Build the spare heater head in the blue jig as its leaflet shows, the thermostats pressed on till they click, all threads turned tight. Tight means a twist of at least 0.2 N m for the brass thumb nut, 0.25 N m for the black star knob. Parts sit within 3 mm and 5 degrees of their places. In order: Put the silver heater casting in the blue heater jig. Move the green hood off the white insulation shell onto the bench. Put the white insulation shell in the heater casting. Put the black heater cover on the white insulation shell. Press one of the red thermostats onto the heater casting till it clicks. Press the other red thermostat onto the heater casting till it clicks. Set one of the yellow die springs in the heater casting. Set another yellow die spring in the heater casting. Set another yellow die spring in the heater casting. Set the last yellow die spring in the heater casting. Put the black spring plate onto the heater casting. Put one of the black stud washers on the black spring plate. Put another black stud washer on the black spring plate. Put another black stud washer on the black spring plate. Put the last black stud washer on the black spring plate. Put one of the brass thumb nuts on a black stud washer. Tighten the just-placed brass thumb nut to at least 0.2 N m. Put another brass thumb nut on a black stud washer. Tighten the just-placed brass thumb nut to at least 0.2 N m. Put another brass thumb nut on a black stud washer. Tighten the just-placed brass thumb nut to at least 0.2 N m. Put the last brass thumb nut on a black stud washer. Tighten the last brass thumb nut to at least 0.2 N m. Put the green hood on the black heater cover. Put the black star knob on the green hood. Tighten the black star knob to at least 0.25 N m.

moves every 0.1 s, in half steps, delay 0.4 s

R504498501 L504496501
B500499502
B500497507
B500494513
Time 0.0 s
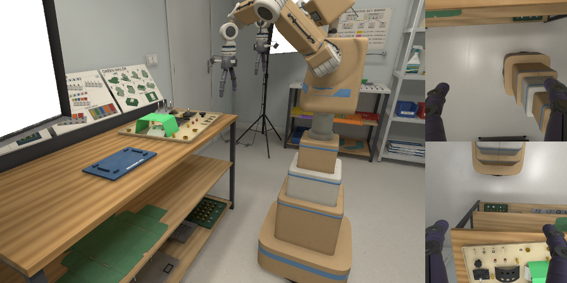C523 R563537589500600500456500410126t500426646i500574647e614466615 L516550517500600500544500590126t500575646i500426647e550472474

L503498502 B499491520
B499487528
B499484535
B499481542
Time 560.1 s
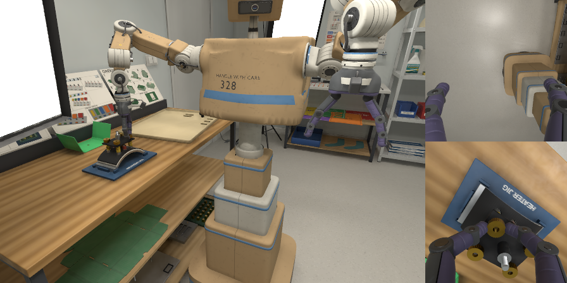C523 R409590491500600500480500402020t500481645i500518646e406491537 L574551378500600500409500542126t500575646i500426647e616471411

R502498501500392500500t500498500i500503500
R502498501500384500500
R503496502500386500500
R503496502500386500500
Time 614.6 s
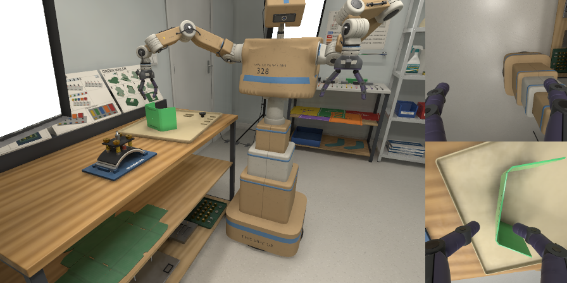C523 R409570593500600501561499579045t500469646i500531646e464486618 L627551489500600500410500543126t500575646i500426647e670471523

hold
R504514508500506500500
R504532515498512499500
R504552518497512500500
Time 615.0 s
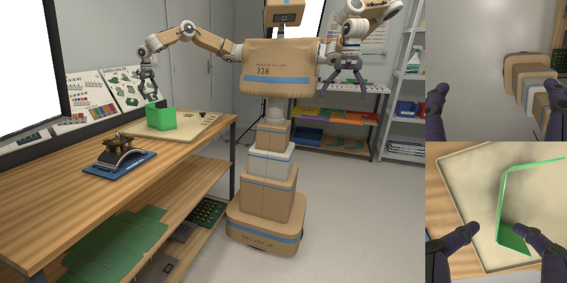C523 R409570593500600501561499579045t500469646i500531646e464487617 L627551489500600500410500543126t500575646i500426647e670471523

R504560515499510502500
R504560508
R503550502
R503538502
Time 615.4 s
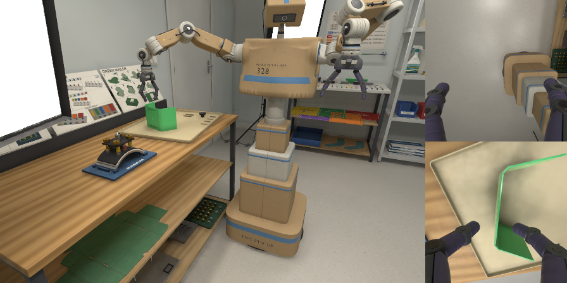C523 R409579595500600500567500575045t500469646i500531646e462489620 L627551489500600500410500543126t500575646i500426647e670471523

R503526502
R503512502
hold
hold
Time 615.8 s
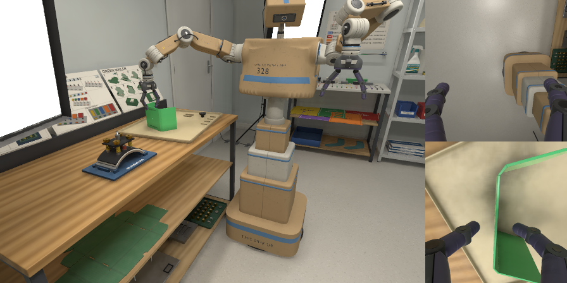C523 R409589596500600501568499573045t500469646i500531646e460495620 L627551489500600500410500543126t500575646i500426647e670471523

hold
Rt500504500i500495500
hold
Rt500504500i500495500
Rt500504500i500495500
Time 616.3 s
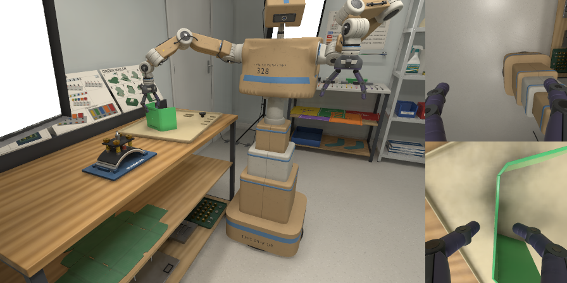C523 R409590596500600500568500573044t500469646i500531646e459496620 L627551489500600500410500543126t500575646i500426647e670471523

Rt500504500i500495500
Rt500504500i500495500
Rt500504500i500495500
Rt500504500i500495500
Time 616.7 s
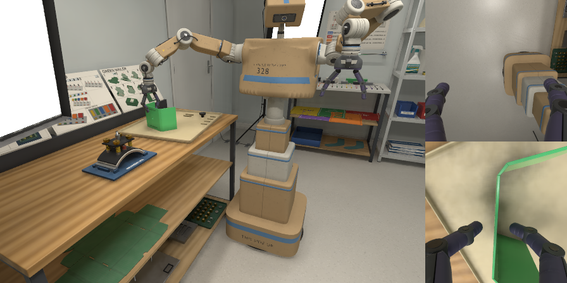C523 R409590596500600500568500573034t500474646i500525646e459496620 L627551489500600500410500543126t500575646i500426647e670471523

Rt500504500i500495500
Rt500504500i500495500
Rt500504500i500495500
Rt500504500i500495500
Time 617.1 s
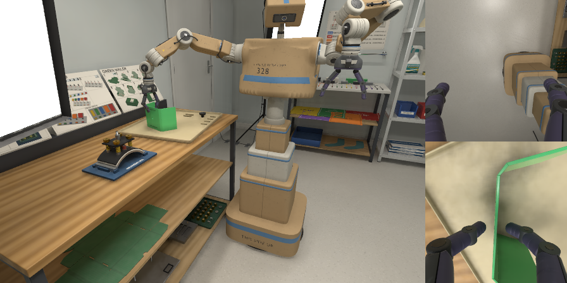C523 R409590596500600500568500573023t500479646i500519646e459496620 L627551489500600500410500543126t500575646i500426647e670471523

Rt500504500i500495500
Rt500504500i500495500
Rt500504500i500495500
Rt500504500i500495500
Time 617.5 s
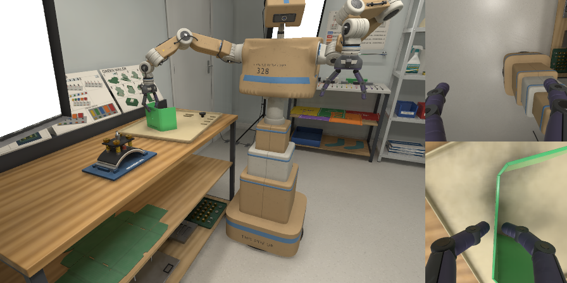C523 R409590596500600500568500573013t500484646i500514647e459496620 L627551489500600500410500543126t500575646i500426647e670471523

Rt500504500i500495500
Rt500504500i500496500
R508490506496502502500t500501499i500497498
R516482515492502507500t500506497i500490495
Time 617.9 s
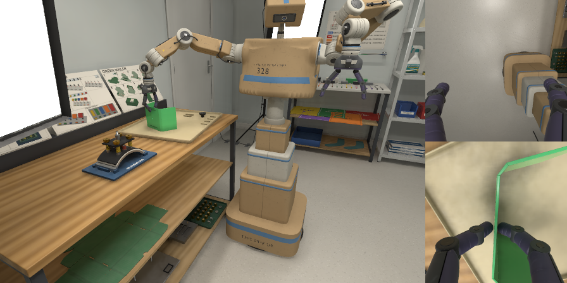C523 R409590596500600500568500573002t500489646i500508647e459496620 L627551489500600500410500543126t500575646i500426647e670471523

R522476524488502509500t500511494i500483491
R528472529487500510500t500514493i500483491
R530474530486500512500t500513494i500483491
R532474531488500513500
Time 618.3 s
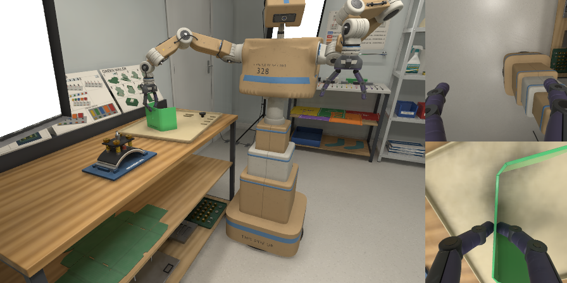C523 R410589597498600498569503573000t500489646i500506646e459493625 L626551489500600500410500543126t500575646i500426647e670471523

R532478531489500512500
R532480531489500512500
R532482531487500510500
R532484531487500510500
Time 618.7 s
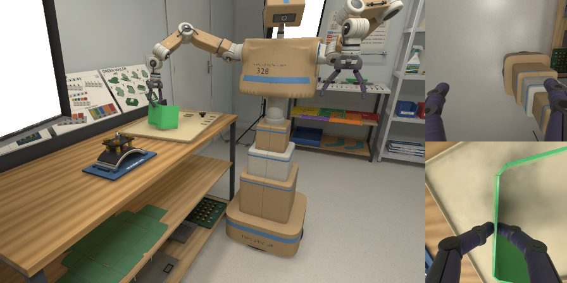C523 R415585603489599488568516572000t500491645i500505646e461488644 L627551489500600500410500543126t500575646i500426647e670471523

R532488531487500510500
R532490534488500513500
R532494534488500513500
R535496533487500510500
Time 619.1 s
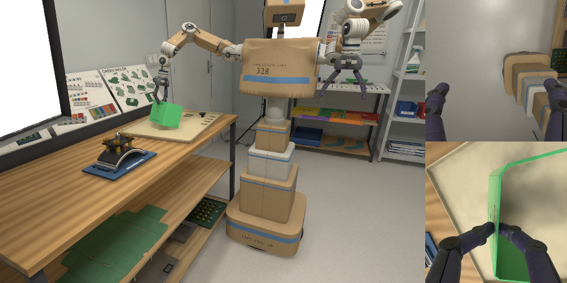C523 R422582609480596479566529570000t500491645i500506646e465487661 L627551489500600500410500543126t500575646i500426647e670471522

R535500533487498510500
R532502534487498510500
R532504534487500510500
R532510534487502510500
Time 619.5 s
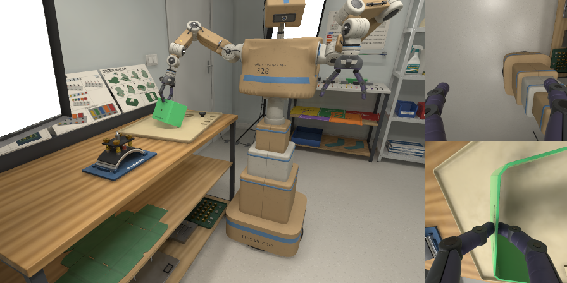C523 R427582615473592471563540567000t500492645i500506646e472483672 L627551489500600500410500543126t500575646i500426647e670471522

R532516534487500510500
R531522533487500510500
R531528533489500512500
R526532532490500510500i500485493
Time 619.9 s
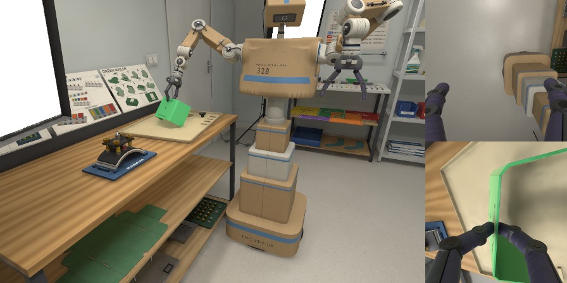C523 R434583622464585461559553561000t500491645i500505645e480482680 L627551489500600500410500543126t500575646i500426647e669471522

R525534531490498510500
R524538528490498510500
R522538527488498509500
R520538523488498509500t500511496i500482491
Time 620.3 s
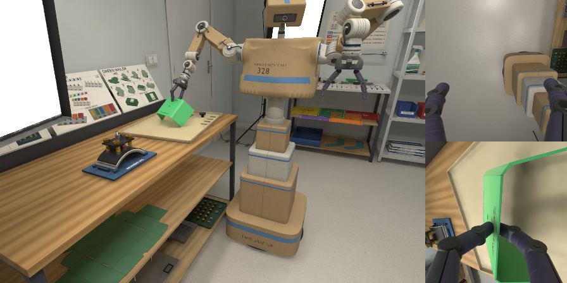C523 R439585627457578455554562557000t500490645i500504645e486485688 L627551489500600500410499543126t500575646i500426647e669471522

R517528520490500510500
R517522518491500508500t500508497i500479489
R513514512494500505500
R508506506498500503500
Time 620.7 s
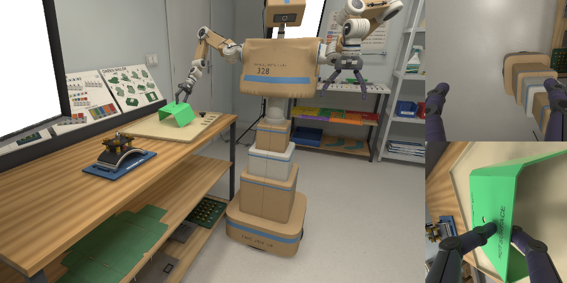C523 R443593633452570447548572551000t500494644i500508648e488494694 L626551489500600501410500543126t500575646i500426647e669471522

hold
hold
Rt500506498i500483492
Rt500502499i500494497
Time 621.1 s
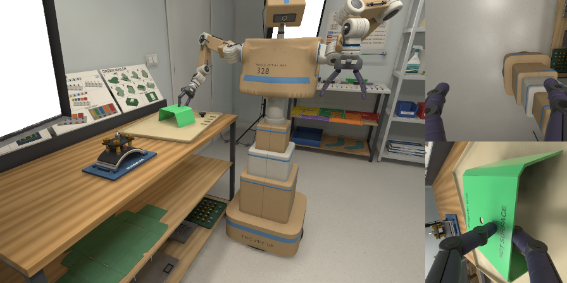C523 R445596635449565444545576547000t500493644i500508648e489500697 L627551489500600500410500543126t500575646i500426647e669471522

Rt500499500i500501500
Rt500497500i500503500
Rt500494500i500504499
Rt500480501i500516498
Rt500477502i500523497
Rt500484501i500520498
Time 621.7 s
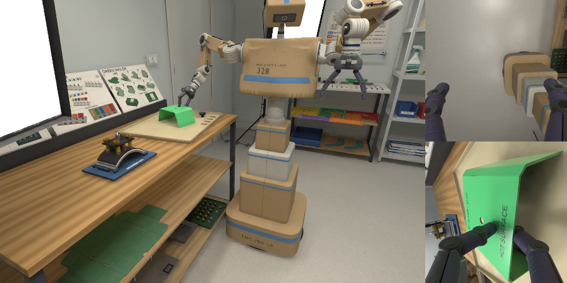C523 R445596635449566445545575548004t500491644i500513649e489500697 L627551489500600500410500543126t500575646i500426647e669471522

Ri500509500
Rt500499500i500500501
R505496504
R514492515
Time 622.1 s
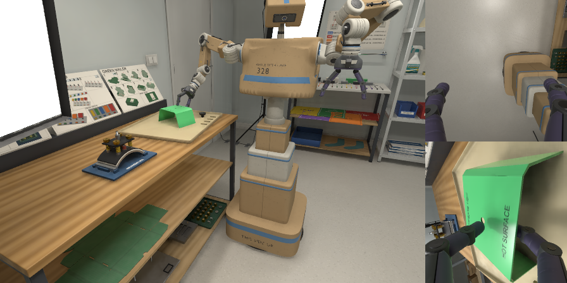C523 R445596634449566445545575548044t500470646i500531646e489500697 L627551489500600500410500543126t500575646i500426647e669471522

R524486525
R532478531
R532466531
R524448525
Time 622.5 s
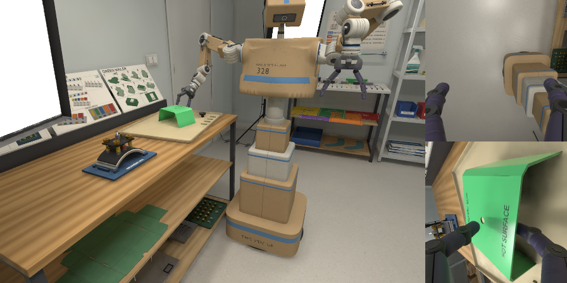C523 R446596636449566445546575548045t500469646i500531647e490499698 L626551489500600500410500543126t500575646i500426647e669471522

R512434514501500498500
R500438500510500490500e500408450
R488452486519498482500
R476472472532498471500
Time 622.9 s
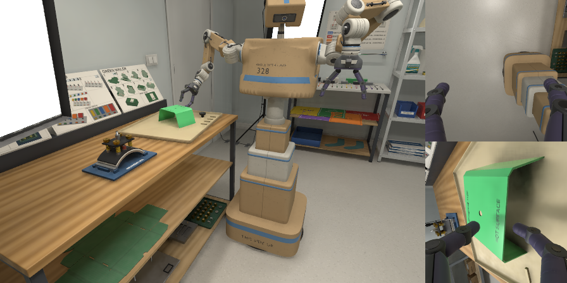C523 R452587642449566445546575548045t500469646i500531647e498491699 L627551489500600500410500543126t500575646i500426647e669471522

R467484463538500466500
R465492459540500463500
R464494458541500461500e448466372
R463494460541500461500e449492395
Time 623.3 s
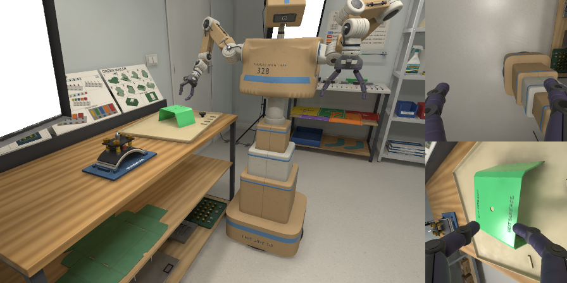C523 R450580640458579455554561558045t500469646i500531647e494471683 L627551489500600500410500543126t500575646i500426647e669471522

R463494460540500463500e446514415
R469494465535500469500e449526432
R480496473524500478500e460528450
R491496486514500488500e475518469
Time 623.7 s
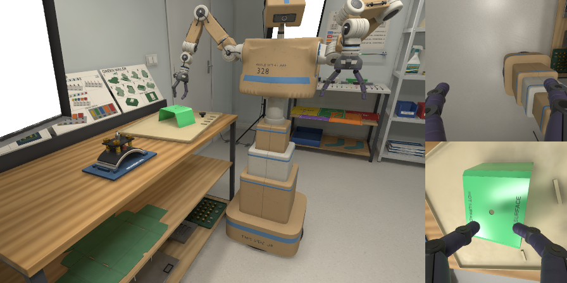C523 R441580631487598485567520572045t500469646i500531647e482463658 L627551489500600500410500543126t500575646i500426647e669471522

Re491508486
R502496501500500500500
hold
R503496500
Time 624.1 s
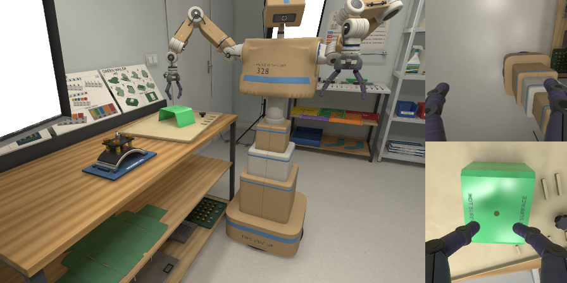C523 R438579627501600501568499573045t500469646i500531647e474468647 L626551489500600500410500543126t500575646i500426647e670471522

Rt500499501
Rt500488502i500511501
Rt500464500i500535500
Rt500444489i500557490
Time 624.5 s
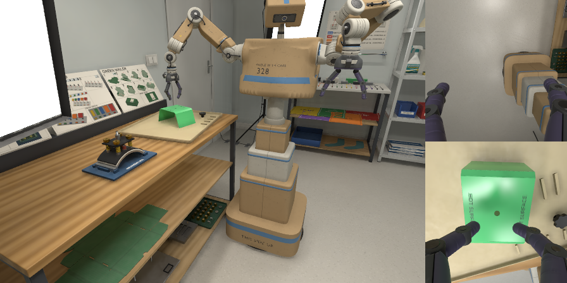C523 R438579627501600500568499573045t500469646i500531647e474468647 L627551489500600500410500543126t500575646i500426647e670471523

Rt500446481i500558481
Rt500464481i500541480
Rt500482488
Rt500491493
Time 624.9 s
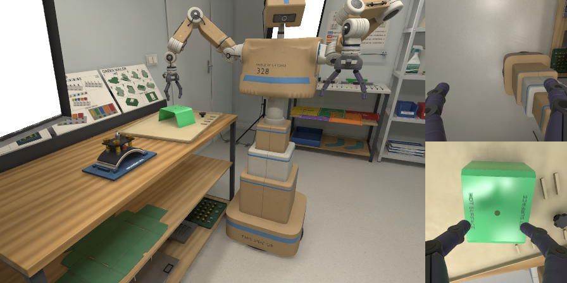C523 R438579627501600500568499573109t500436646i500561648e474468647 L627551489500600500410500543126t500575646i500426647e670471523

Rt500494494
Ri500503498
R503498502t500505504i500493504
R506506502t500512510i500487509
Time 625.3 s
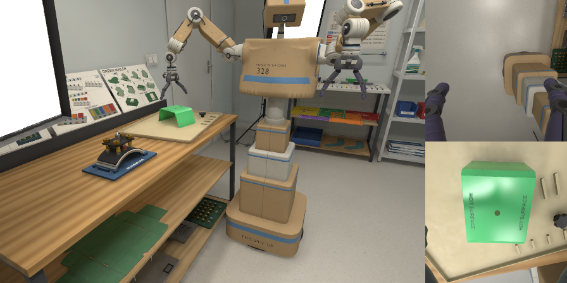C523 R438579627501600500568499573126t500400629i500600630e474468647 L627551489500600500410500543126t500575646i500426647e670471522

R510516500499498502500t500512510e490512507
R507522500t500513509i500489507e483520512
R506522502t500506504i500493505e482522511
R503514502t500505503i500495503e489516504
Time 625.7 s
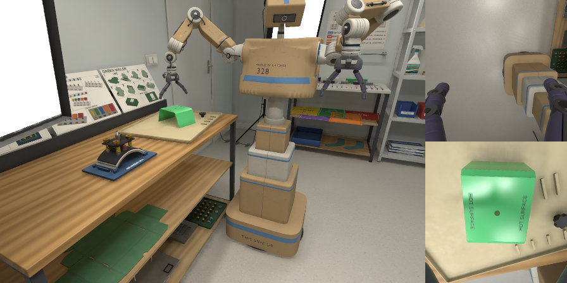C523 R438581627501600500568499573126t500406633i500592635e474468647 L627551489500600500410500543126t500575646i500426647e670471523

Rt500501501i500493503e496506499
Rt500501501i500499500
Rt500501501i500494503
R503500502t500506503i500488505
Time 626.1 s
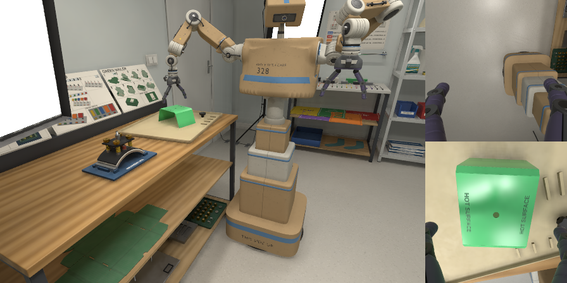C523 R439585627500600500568500574126t500416640i500584641e471472649 L626551489500600500410500543126t500575646i500426647e670471522

R502510501t500499500i500502499
R503524500t500499500
R503538500
R502548501
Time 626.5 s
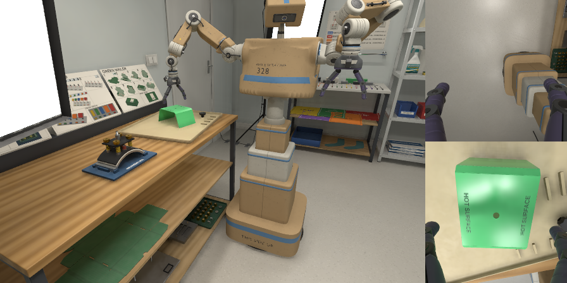C523 R439585627500600500568500574126t500417641i500578644e471472649 L627551489500600500410500543126t500575646i500426647e670471522

R503544502
R504536501500500503500
R504526501
R503518502
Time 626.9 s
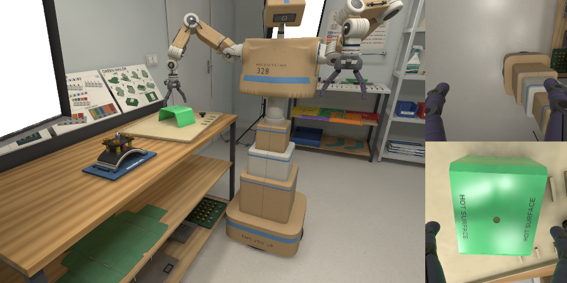C523 R439594627501600500568499574126t500416641i500583641e467478649 L627551489500600500410500543126t500575646i500426647e670471522

R502510501
hold
hold
hold
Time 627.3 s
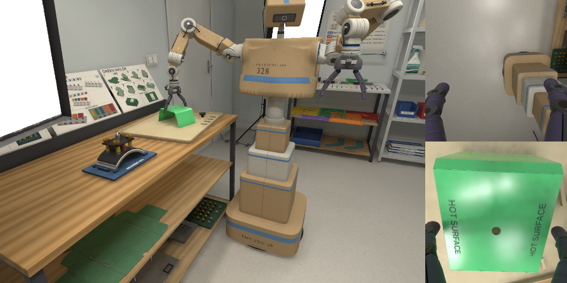C523 R439600627500600500568500574126t500416641i500583641e464482648 L627551489500600500410500543126t500575646i500426647e670471522

Rt500508505i500496503
hold
Rt500507504i500496503
Rt500500499i500494503
Ri500494503
Rt500505501i500489504
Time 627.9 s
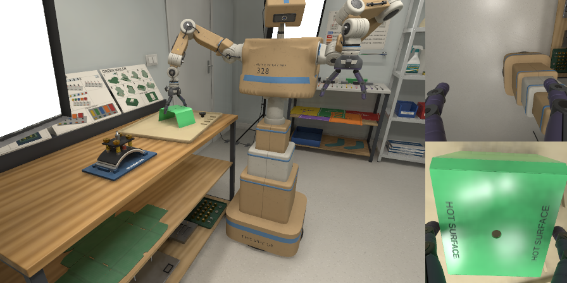C523 R439600627499600500568500574126t500420643i500582642e464483648 L627551489500600500410500543126t500575646i500426647e670471522

Rt500521506i500466508
Rt500537507i500443504
Rt500541506i500436501
Rt500544505i500432498
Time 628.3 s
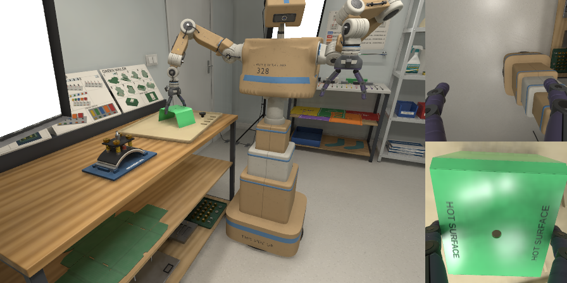C523 R439600627499600500568500574126t500423644i500577645e464483648 L627551489500600500410500543126t500575646i500426647e670471522

R502486501t500546505
R502470501
R503444500i500434499
R504418501
R504398501
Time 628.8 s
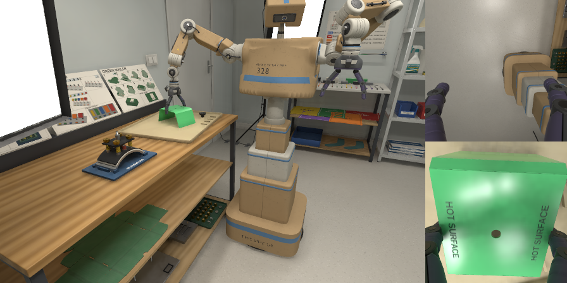C523 R439600627499600500568500574126t500427645i500571646e464483649 L627551489500600500410500543126t500575646i500426647e670471522

R503392500501502498500e546450519
R503390490501508498500e537466530
R505396474500520500500e525484531
R507408453500536500500e506496512
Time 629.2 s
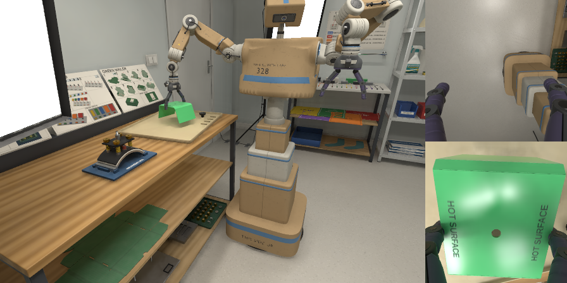C523 R439585626499600500568501574126t500426645i500571646e471472650 L627551489500600500410500543126t500575646i500426647e670471522

R510426433500552497500e493500482
R513450415500564497500e480508460
R516470405498572499500e475512444
R516486405498574499500
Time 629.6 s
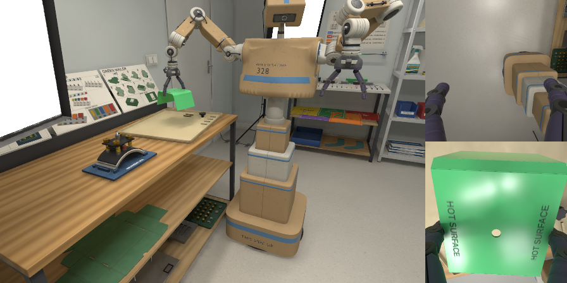C523 R440565621499600500577501563126t500426645i500571646e477467656 L627551489500600500410500543126t500575646i500426647e670471522

R514492404498576499500
R514494404500574500500
R515496406499572502500
R514496418497562500500e489518434
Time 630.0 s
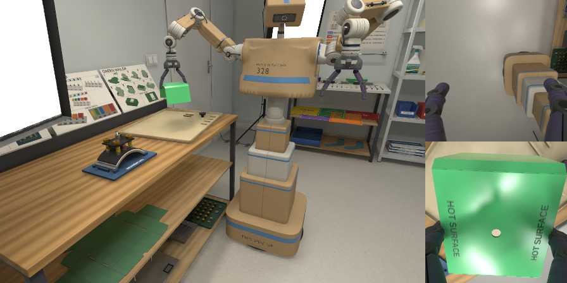C523 R442558603500600500598500519126t500426645i500571646e473469646 L626551489500600500410500543126t500575646i500426647e670471522

R511496441497546500500e489520452
R507494468497526500500
R504494488497510500500
hold
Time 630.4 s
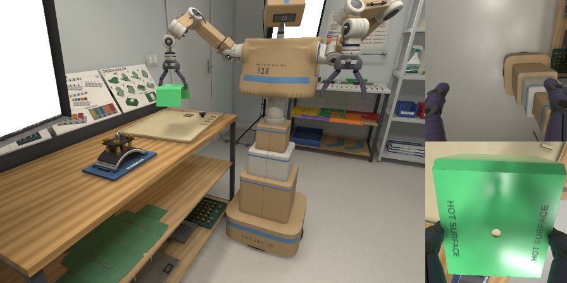C523 R444558585500600501596500474126t500426645i500571646e471471631 L627551489500600500410500543126t500575646i500426647e670471522

hold
hold
B501500500
B504500500
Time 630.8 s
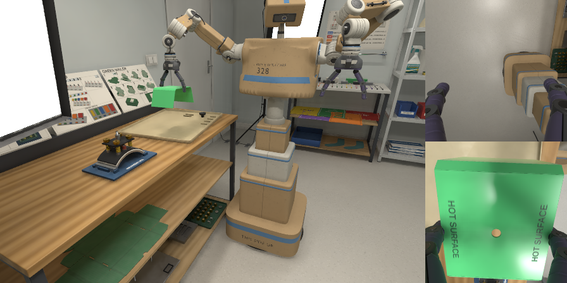C523 R445558579500600500591500458126t500426645i500571646e470473628 L627551489500600500410500543126t500575646i500426647e670471523

B508500500
B513500500
B518500500
B523500500
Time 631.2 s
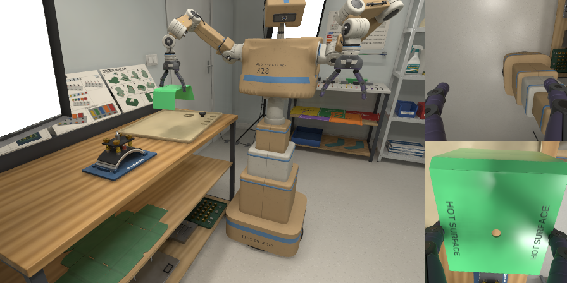C523 R445558579500600500591500458126t500426645i500571646e470473627 L627551489500600500410500543126t500575646i500426647e670471522

B527499500
B530499500
B534500500
B538500500
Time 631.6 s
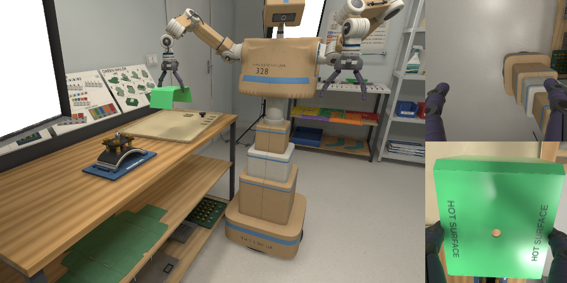C523 R442558573500600500591500458126t500426645i500571646e467473620 L624551483500600500410500543126t500575646i500426647e666471515

B541499500
Rt500545504i500433498 B543499500
B546500500
B548500500
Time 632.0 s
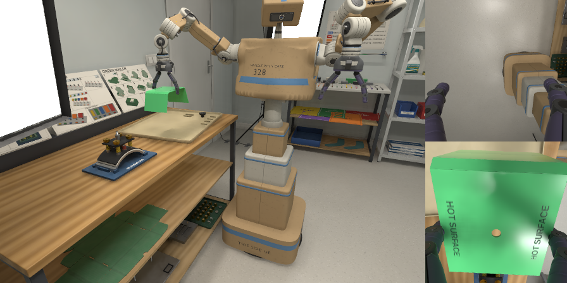C523 R435558560500600499591500458126t500426645i500571646e460473608 L617550470500600500410500543126t500575646i500426647e660471503

B548499500
B548499500
B550499500
B549500500
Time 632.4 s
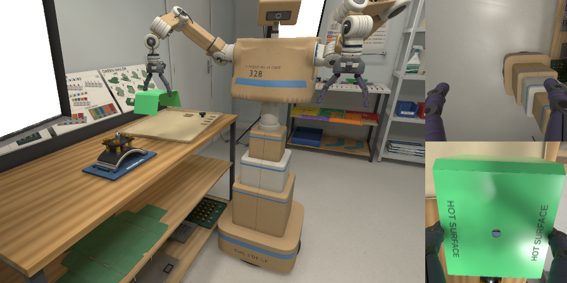C523 R428558545500600500591500458126t500426645i500571646e452473591 L610551455500600500410500543126t500575646i500426647e652471486

B548500500
B546500499
B546499499
B544499500
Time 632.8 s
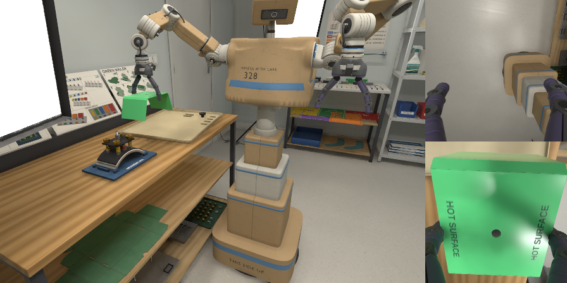C523 R419558527500600500591500458126t500427645i500571646e443473573 L601551437500600500410500543126t500575646i500426647e643471468

B541499500
B538500500
B534500500
B531500500
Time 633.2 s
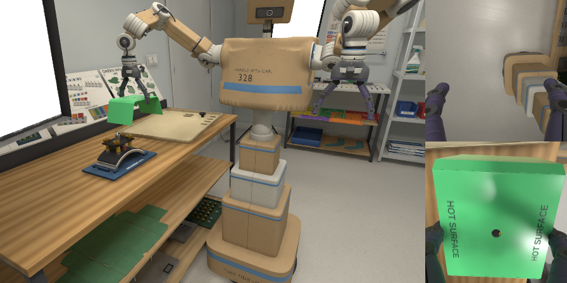C523 R411558510500600500591500458126t500427645i500571646e435473557 L593551420500600500410500543126t500575646i500426647e635471451

B527500500
B523500500
B518499500
B513499500
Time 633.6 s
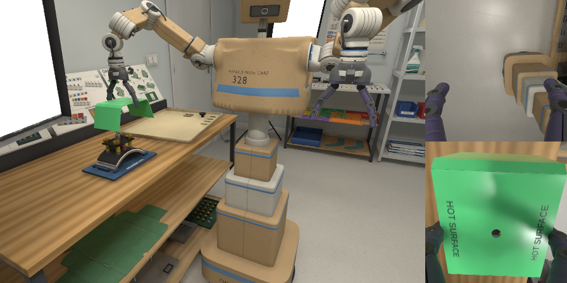C523 R404558496500600500591500458126t500427645i500571646e429473544 L586551406500600500410500543126t500575646i500426647e629471438

B509500500
hold
hold
hold
